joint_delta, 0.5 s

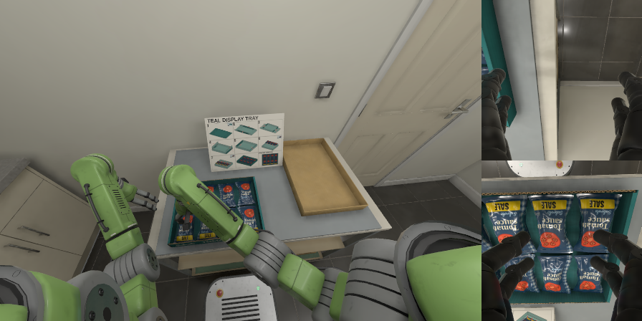R joints -50 -5 66 57 105 165 64, 362 139 148, 0 0 -100, -2 100 0, 73, tips 19 -44 147, 18 45 147, -18 45 147, -18 -45 147. L joints 29 -14 70 63 105 165 -14, 435 395 134, 0 0 -100, 0 100 0, 126, tips 19 74 146, 18 -74 147, -18 -74 147, -18 74 147. Torso joints 766. Base. Camera 110 -5 760, 65 -6 -76, -9 -100 0

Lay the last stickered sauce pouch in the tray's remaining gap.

R493502541455502499508499t500499500i500501500m500500500r500500500 L500500500501500500500500t500501500i500500500m500500500r500500500 B500500500
